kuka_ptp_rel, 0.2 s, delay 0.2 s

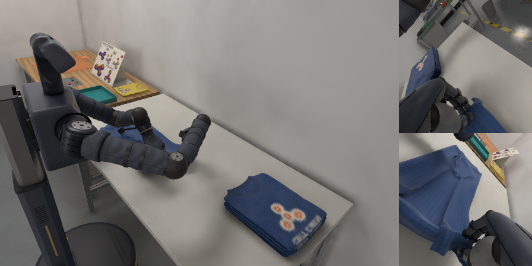R joints 72 41 -74 84 104 -66 -61, 569 -133 102, 12 1 -99, -8 100 0, 3, tips 16 41 123, 21 60 125, 4 58 125, -13 55 122, -28 55 109. L joints 50 2 -65 110 48 -84 2, 364 -157 105, 8 1 -100, -11 99 0, 1, tips 16 -43 122, 19 -60 125, 4 -58 125, -12 -53 122, -27 -55 109. Torso joints 661. Base. Camera -37 -1074 876, 49 70 -52, 83 -55 5

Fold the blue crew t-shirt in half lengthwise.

R: PTP_REL {A1 2.19, A2 -1.51, A3 0.56, A4 1.24, A5 -0.87, A6 -0.83, A7 3.48}
R: GRIP(0.0)
L: PTP_REL {A1 1.55, A2 1.51, A3 2.71, A4 3.41, A5 2.65, A6 -2.51, A7 1.01}
L: GRIP(0.0)
